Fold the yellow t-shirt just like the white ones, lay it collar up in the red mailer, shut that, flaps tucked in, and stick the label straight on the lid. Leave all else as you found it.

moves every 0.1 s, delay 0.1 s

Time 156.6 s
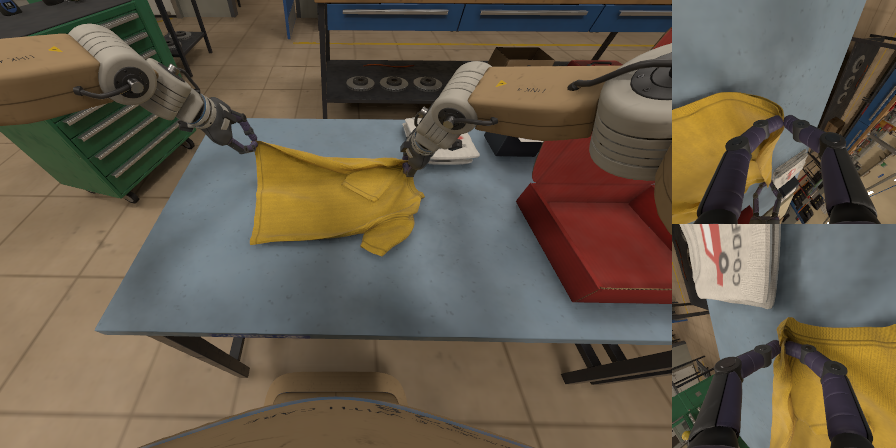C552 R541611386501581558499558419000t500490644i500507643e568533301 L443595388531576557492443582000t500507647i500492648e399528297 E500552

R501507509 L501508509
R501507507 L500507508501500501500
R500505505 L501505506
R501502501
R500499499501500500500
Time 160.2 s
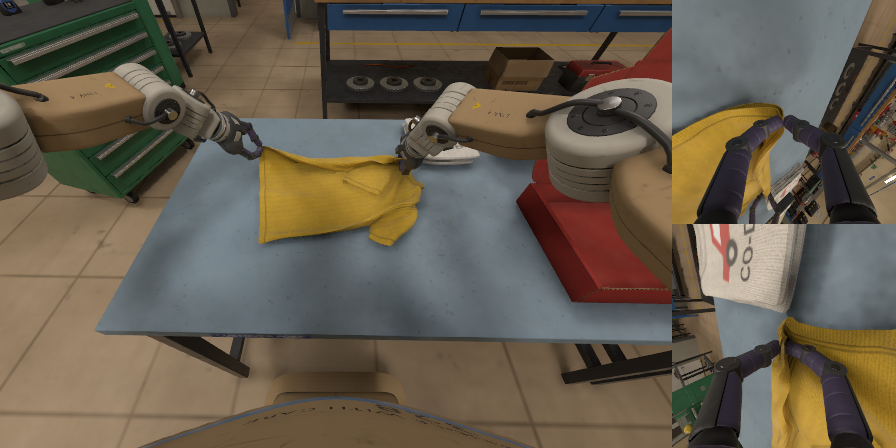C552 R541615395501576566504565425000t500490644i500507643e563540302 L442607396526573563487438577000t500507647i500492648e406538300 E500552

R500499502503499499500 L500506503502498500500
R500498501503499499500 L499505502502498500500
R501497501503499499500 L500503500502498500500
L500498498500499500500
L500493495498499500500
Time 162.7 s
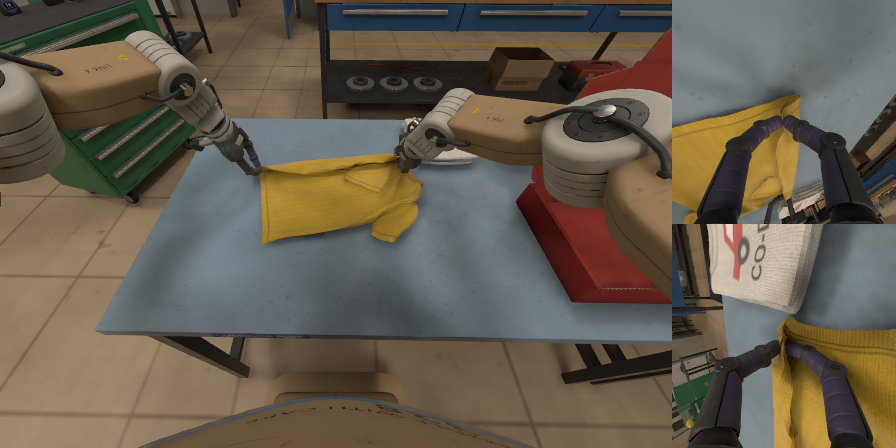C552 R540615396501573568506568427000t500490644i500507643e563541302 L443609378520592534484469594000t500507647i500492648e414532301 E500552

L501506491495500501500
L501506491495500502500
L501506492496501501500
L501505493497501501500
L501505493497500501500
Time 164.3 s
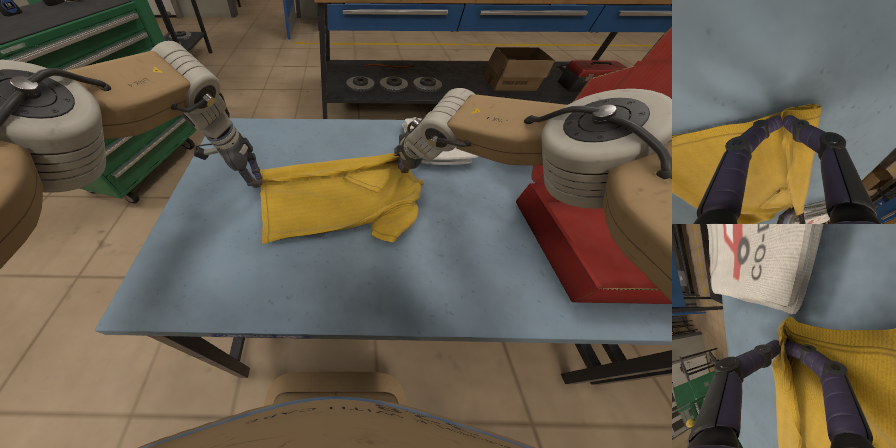C552 R540615396501573568506568427000t500490644i500507643e563541302 L444615374517596524486479597000t500507647i500492648e423535302 E500552

R500498498t500518491i500476486 Lt500476486i500537476
R500497499t500508496i500488494 Lt500488492i500522487
R501496499t500496500i500505501 Lt500504498i500501496
R501495499t500490502i500512503 L499498496t500510500i500491499
Rt500490502i500513503 L499497496t500511500i500489499
R500495498 L499496496t500509501
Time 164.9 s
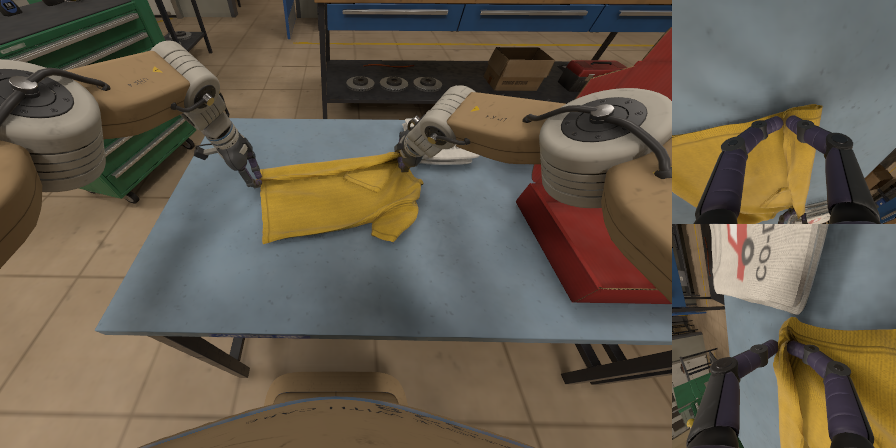C552 R540614397501573568506568427017t500482646i500516646e562541302 L443615374517596524486479597012t500515646i500487646e423535302 E500552

R500489496499500501500t500498501i500504501 L497490496500501500500t500503500i500496500
R500484494497501501500 L494484495499502500500
R501481493496501501500t500501500 L492481494499502500500t500499500
R500480492496501501500i500499500 L492481493499502501500
R500482491496501501500 L494484492498504501500
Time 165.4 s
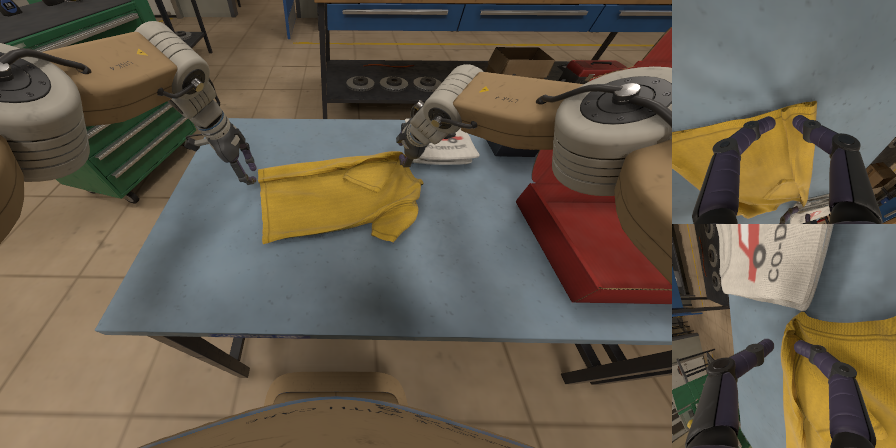C552 R540606395500576565504565424023t500480646i500520647e563535302 L440607373518596522489480597019t500518646i500482646e421530302 E500552

R499484490496502501500t500497500i500502500 L497488491498505501500t500505500i500496500
R499488488495503502500i500503500 L500491490499506502500
R499491486494504502500 L501493488499508503500t500504500
R498493484494506503500 L502493487499510503500
R497494482494506503500 L502494486499510503500
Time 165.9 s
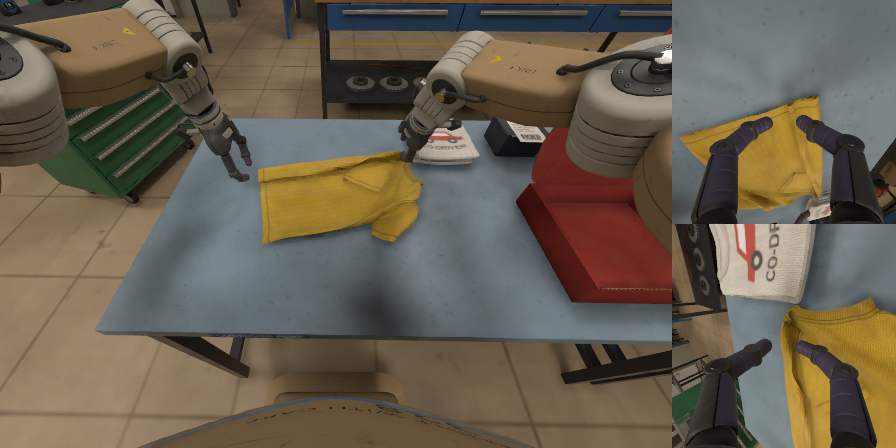C552 R539601389501582558497558418028t500477646i500522647e563530301 L440603369516597517503482598027t500523646i500479646e420525301 E500552

R497493479493507503500 L503494484500510504500
R496493477493507503500 L504494483500510504500
R494494474493507504500 L506494482499511503500
R495495473492507504500 L507496481498511503500
R495496473492507504500 L508496481499512504500
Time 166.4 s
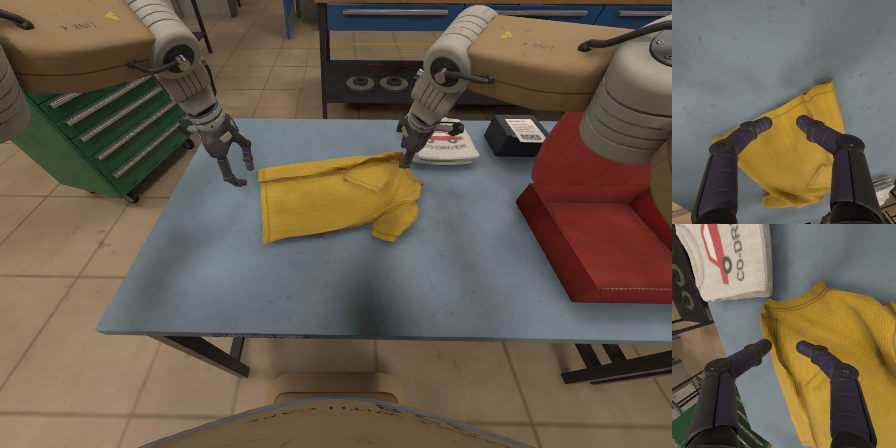C552 R536598376502589545481545413028t500477646i500522647e564525301 L443600360512598513526484595027t500523646i500479646e416520300 E500552

R494496473492507504500 L507496481499512504500
R494496472491508504500 L507496481499512504500
R495497473491508504500 L508497481498512504500
R495498475492508504500e498496499 L507498482498513504500
R496499477493509503500e496493498 L507498484499513503500
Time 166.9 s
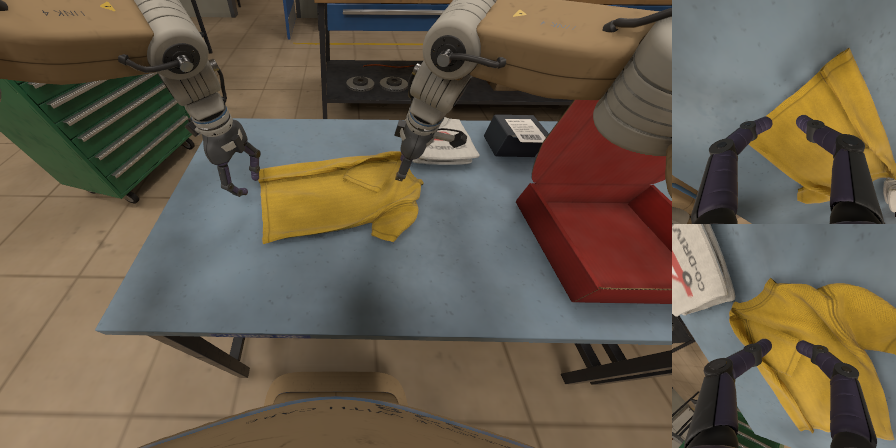C552 R532597363501595532465530412028t500477646i500522647e566522300 L447599351507599509549489586027t500523646i500479646e415515298 E500552

R496499477494510502500e496493498 L507498485499513502500
R496498478494511502500e495493498 L506498485499513502500
R496499479494511502500e496494498 L506499485499512502500
R496499480495510502500e495495499 L506500486499512501500
R496500480495510502500e495493498 L506499487499513501500
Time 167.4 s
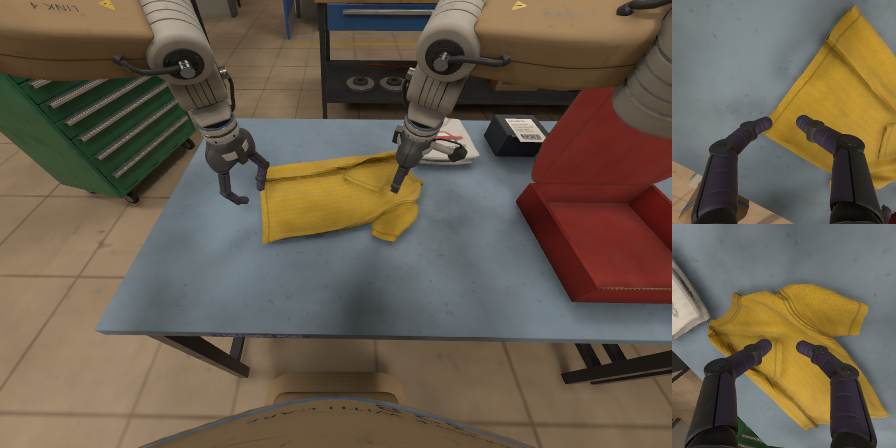C552 R530597353502597523448521417028t500477646i500522647e565518299 L450600345506600506567491574027t500523646i500479646e415512297 E500552

R497500481495510502500e495494498 L506499487499512502500e507495499
R497500481495510501500e495496499 L506499487499512502500e508495499
R497500482495510501500e495496499 L505499488499512501500e506497499
R497500483496510502500e496496499 L506499489499512501500
R497501484496510502500e498497499 L506500489499511501500
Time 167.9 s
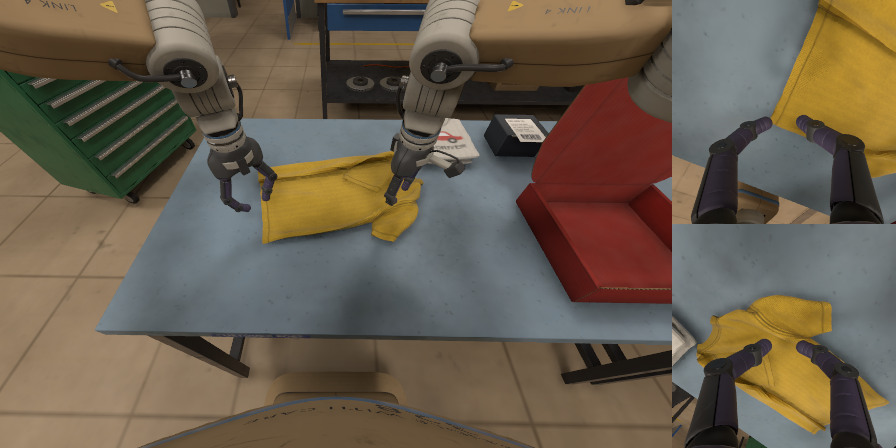C552 R528598343503599515432513427028t500477646i500522647e565514298 L453599339504600503582495557027t500523646i500479646e416509296 E500552

R498501485496509502500e497499500 L506500489499510501500
R498501485496508501500e497500500 L505500490499510501500
R498501486496508501500e498500500 L505500491499510501500
R498501487496508501500 L505500491499510501500
R499502488496508501500 L504501492499509501500
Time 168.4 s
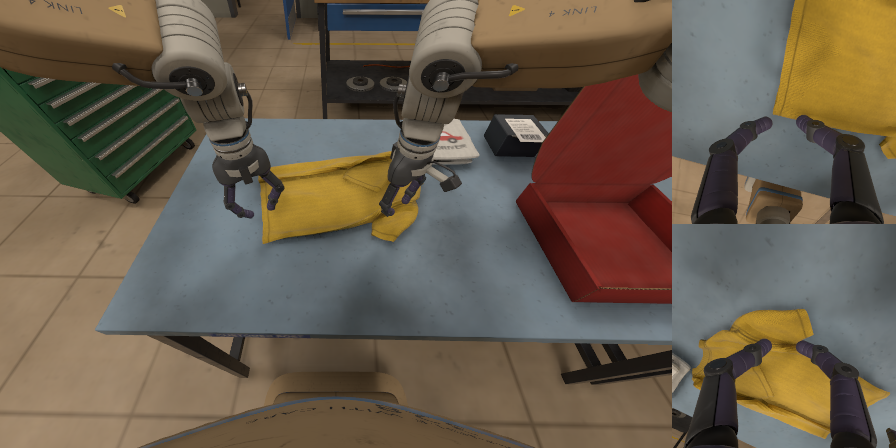C552 R527600336502600507421506439028t500477646i500522647e565513298 L456600334503600501592497540027t500523646i500479646e418508296 E500552

R499502489496507502500 L504501493500508501500
R498501490497506502500 L504500493500508501500
R499501490498506501500e499500500 L504500493499508501500
R499502491498506501500e499500500 L503501493499507501500
R499502493498505501500e498500500 L503501494500506501500
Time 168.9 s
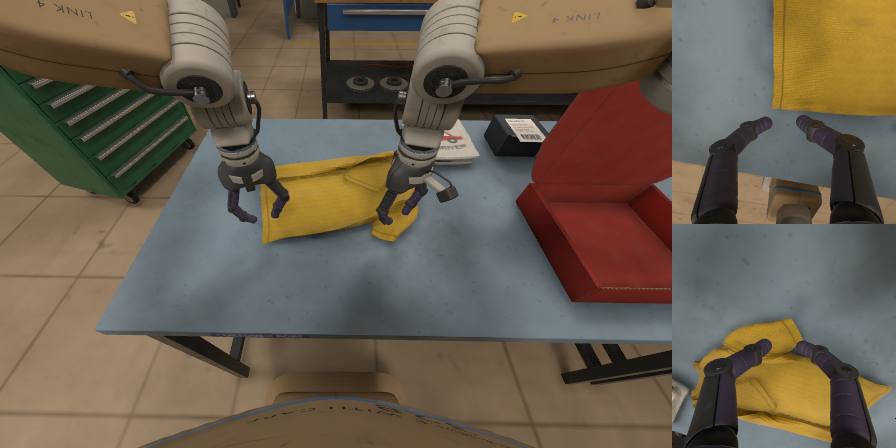C552 R526601331501600502414501449028t500477646i500522647e566514298 L458601331501600500597499526027t500523646i500479646e420507296 E500552

R500500495498503501500
hold
hold
hold
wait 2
R500499499 L501499500
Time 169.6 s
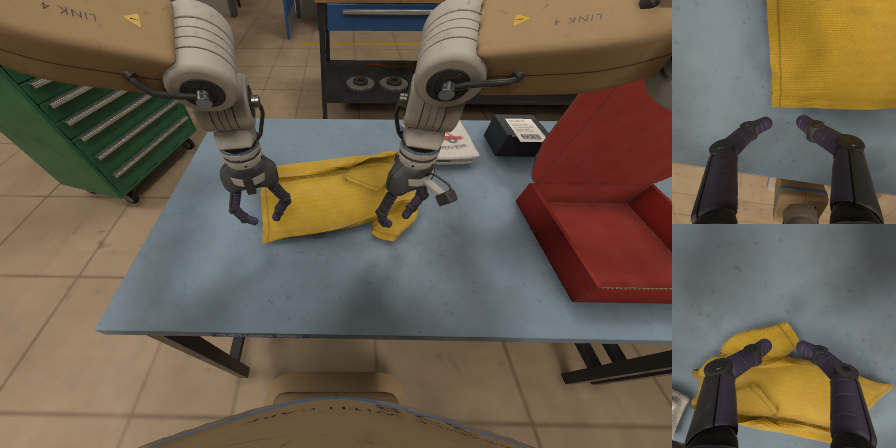C552 R526601330500600500413500451028t500477646i500522647e566513298 L458602331500600500597500523027t500523646i500479646e421507296 E500552

L501499501
R500499499 L500499500
hold
hold
R499499503502501500500t500503500i500498500 L500500499
R498499508503503500500t500504499i500495499 L501501499500501500500
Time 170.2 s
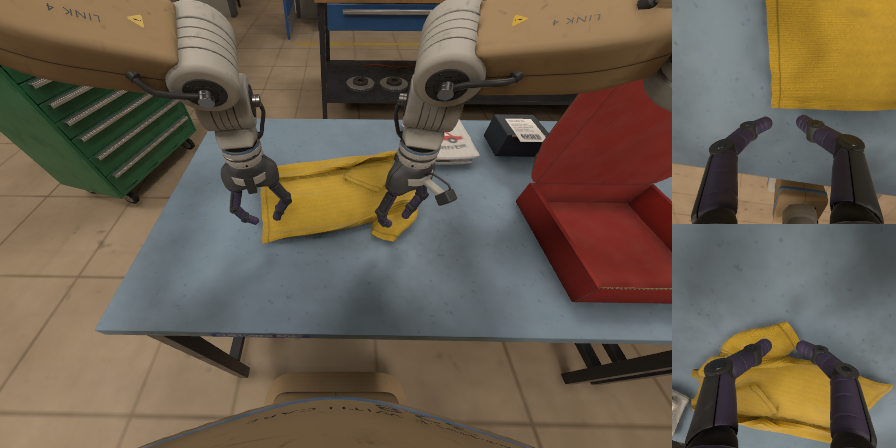C552 R526601331500600500413500451028t500477646i500522647e566513298 L458602331500600500597500523027t500523646i500479646e421507296 E500552

R498499511503504501500t500510497i500486496 L501502499
R498499512504505501500t500503499i500496499 L501503500
R498499513505505501500t500498501i500502501 L501503500
R498499514506505501500 L501503499500501500500
R498500514506505501500t500497501 L501504499
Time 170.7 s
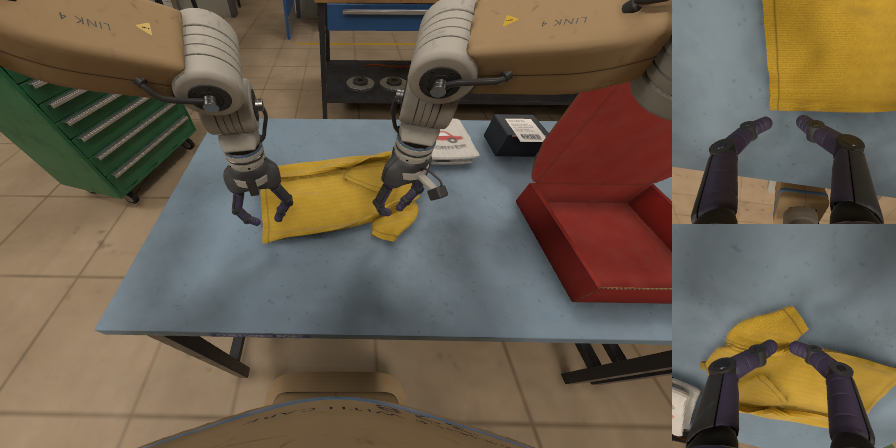C552 R524602338499600508409502459018t500482645i500516646e564515298 L459604332500600500598500522027t500523646i500479646e422509296 E500552

R497500515506506501500 L501504499500501500500
R497499515506506502500 L501505500
R497499516506506502500 L501505500501501500500
R497500517507507501500 L501505499
R497501517507507501500 L500505499500501500500
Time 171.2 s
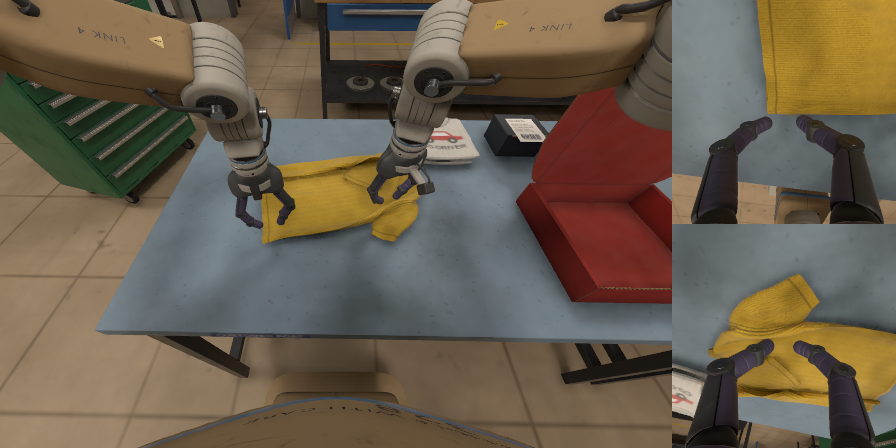C552 R523602348498598518405503469022t500480646i500519646e562517299 L459607332500600500598500520027t500523646i500479646e423511297 E500552

R497501516507507502500 L500505499
R497501516507507502500 L501505499500501500500
R496501516507507502500 L501505499
R496501516507508501500 L500505499500501500500
R497501515507507501500 L500505499
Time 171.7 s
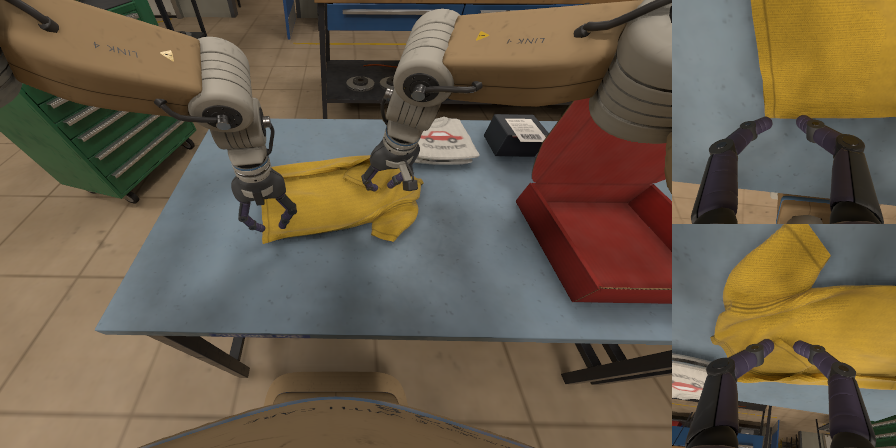C552 R521603359499595532401504485022t500480646i500519646e558521300 L460611332500600500598500518027t500523646i500479646e424513298 E500552

R497502514508507502500 L500505499
R497503514507507502500 L500505499e499512504
R497503513506506501500 L500505499
R497505513506505501500 L500505498
R497508513505504501500 L500504498
